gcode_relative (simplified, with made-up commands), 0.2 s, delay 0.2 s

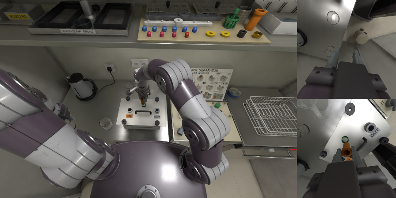R 440 56 264, -1 0 -100, -70 -71 1, 32. L 217 405 360, 1 0 -100, -99 -16 -1, 44. Base. Camera 13 9 906, 55 1 -83, 3 -100 0

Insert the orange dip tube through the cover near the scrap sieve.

T1 G91 G1 X-0.1 Y-0.3 Z0.0 A0.0 B0.0 C0.0 S1.2
T2 G91 G1 X0.2 Y-0.6 Z0.2
M100 (base) -0.4 5.6 0.0
